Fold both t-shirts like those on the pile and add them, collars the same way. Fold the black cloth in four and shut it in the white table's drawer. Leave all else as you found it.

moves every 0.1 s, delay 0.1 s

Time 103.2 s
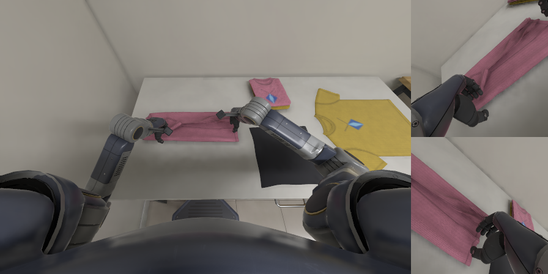C560 R532640340500600491493509599035t515522624i521572625m504572625r487573621l472575609e599606280 L451639327500600494486494401035t515479624i521428625m504428625r488427622l472425610e409626247 E500560

R500501496501488501500 L502498517504518497500
R500501496501488501500 L502498516504518497500
R500500496501488501500e509494494 L502498516505517498500
R500500496501488501500 L502498516505517498500
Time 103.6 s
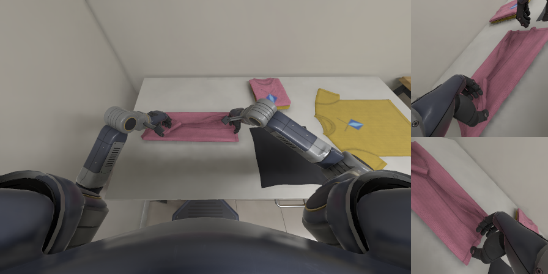C560 R532641339501600493475507597035t515522624i521572625m504572625r487573621l472575609e603605277 L452639335503600500459501409035t515479624i521428625m504428625r488427622l472425610e403622251 E500560

R500501496501488500500 L502498517504517498500
R500501496500488500500 L502498517504517498500
R500501497500488501500 L502498516504518498500
R500501497501488501500 L501498516504518497500
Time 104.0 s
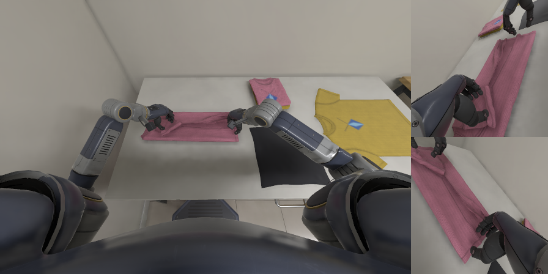C560 R532641338502600494458506590035t515522624i521572625m504572625r487573621l472575609e606602274 L453638343506600504437507423035t515479624i521428625m504428625r488427622l472425610e399617257 E500560

R500501496501488501500 L501498516505517497500
R500501496501488501500 L502498516505517498500
R501501496501488501500 L502502513503516497500
R501501496501488500500 L501506509502515496500
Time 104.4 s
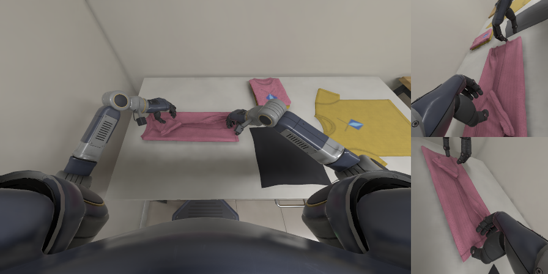C560 R532642337501600496442504581035t515522624i521572625m504572625r487573621l472575609e609601272 L454637350512599508419514443035t515479624i521428625m504428625r488427622l472425610e397613264 E500560

R500500496501488500500e505491501 L501508507502514497500
R500500497501488501500 L501509507502514497500
R500501497500488501500 L501508508502514496500
R500501496500488501500 L501508508502514496500
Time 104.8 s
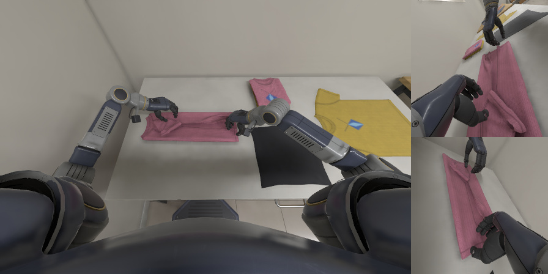C560 R532642336501600497428503569035t515522624i521572625m504572625r487573621l472575609e611598271 L454641354519598507410520463035t515479624i521428625m504428625r488427622l472425610e398611271 E500560

R500501496501488501500 L501508508502514497500e505491520
R500501496501488500500 L502508506501513497500e505491520
R500501496501488500500 L502508503501508498500
R500501497501488501500 L502508499
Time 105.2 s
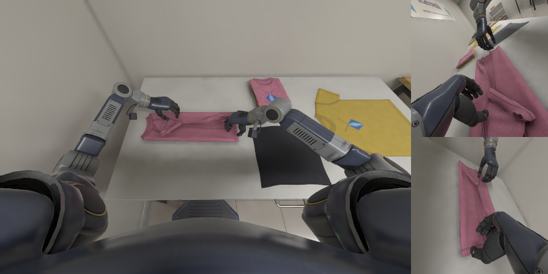C560 R532643334502600498416502554035t515522624i521572625m504572625r487573621l472575609e612596271 L455645357525597505405526482035t515479624i521428625m504428625r488427622l472425610e400608279 E500560

R500500497501488501500 L502508496
R500500496501488501500 L503508495
R500501497500490500500 L506505494
R500501497500493500500 L508501492
